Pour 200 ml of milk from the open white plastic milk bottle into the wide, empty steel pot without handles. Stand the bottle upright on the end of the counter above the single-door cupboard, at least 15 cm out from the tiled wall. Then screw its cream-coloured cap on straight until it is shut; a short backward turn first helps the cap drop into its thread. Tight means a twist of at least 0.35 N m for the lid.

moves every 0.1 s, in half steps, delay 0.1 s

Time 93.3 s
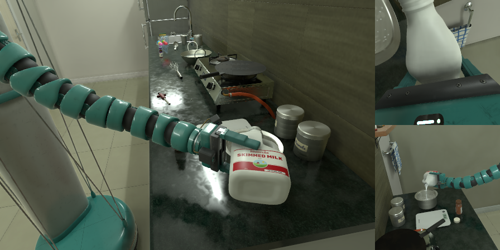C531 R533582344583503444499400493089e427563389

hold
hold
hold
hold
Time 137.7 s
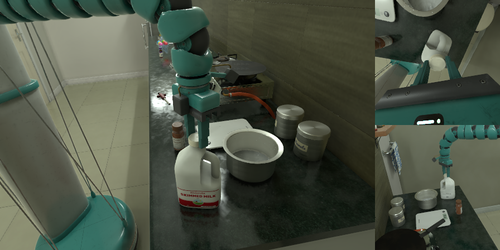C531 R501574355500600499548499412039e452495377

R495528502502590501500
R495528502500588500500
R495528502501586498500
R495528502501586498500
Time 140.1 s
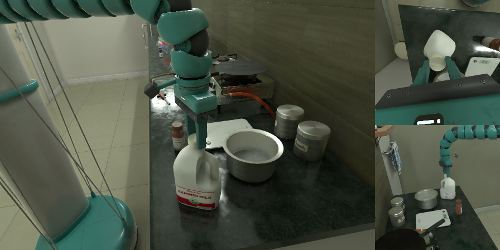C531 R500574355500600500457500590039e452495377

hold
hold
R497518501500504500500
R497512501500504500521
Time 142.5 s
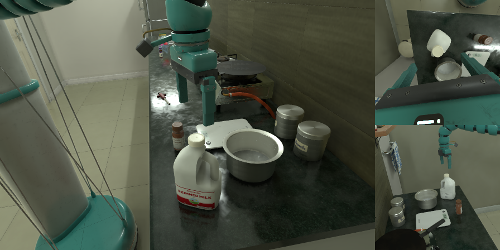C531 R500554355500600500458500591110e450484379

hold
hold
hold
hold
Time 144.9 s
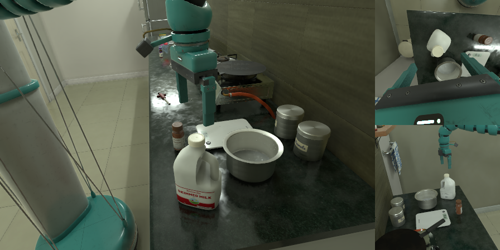C531 R500554355500600500458500591110e451484379

hold
hold
hold
hold
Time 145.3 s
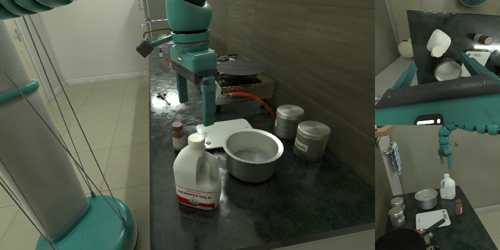C531 R500554355500600500458500591110e451484379

hold
hold
hold
hold
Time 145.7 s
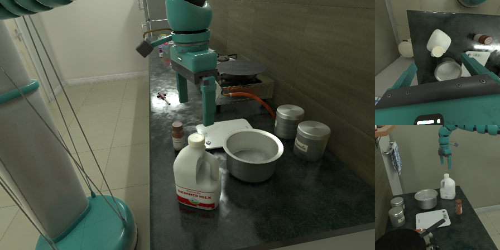C531 R500554355500600500458500591110e451484379

hold
hold
hold
hold
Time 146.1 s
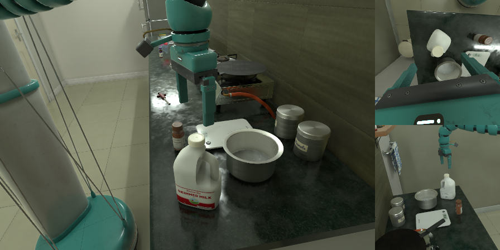C531 R500554355500600500458500591110e451484379

hold
hold
hold
hold
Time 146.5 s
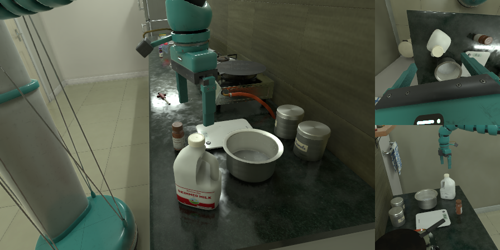C531 R500554355500600500458500591110e450484379

hold
hold
hold
hold
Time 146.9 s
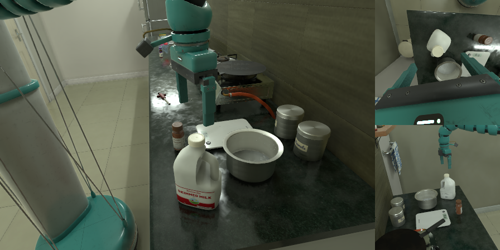C531 R500554355500600500458500591110e451484379

hold
hold
hold
hold
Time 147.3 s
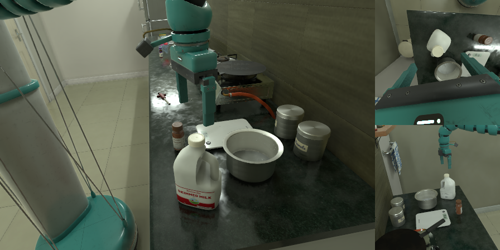C531 R500554355500600500458500591110e451484379

hold
hold
hold
hold
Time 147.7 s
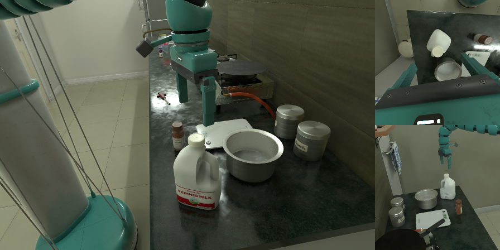C531 R500554355500600500458500591110e451484379

hold
hold
hold
hold
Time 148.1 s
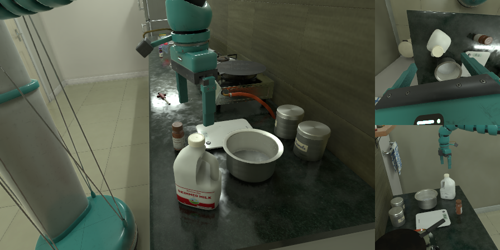C531 R500554355500600500458500591110e450484379

hold
hold
hold
hold
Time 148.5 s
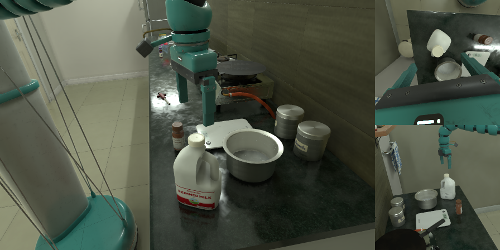C531 R500554355500600500458500591110e451484379

hold
hold
hold
hold
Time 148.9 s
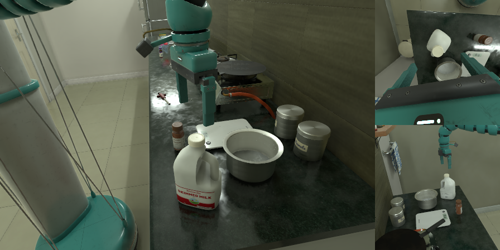C531 R500554355500600500458500591110e451484379

hold
hold
hold
hold
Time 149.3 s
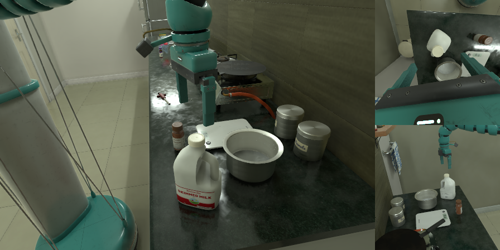C531 R500554355500600500458500591110e451484379

hold
hold
hold
hold
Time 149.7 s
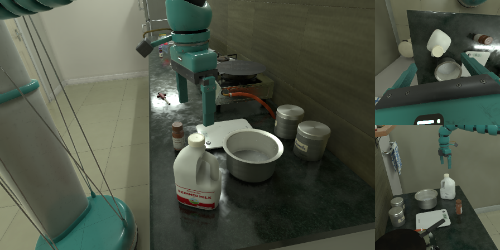C531 R500554355500600500458500591110e451484379

done
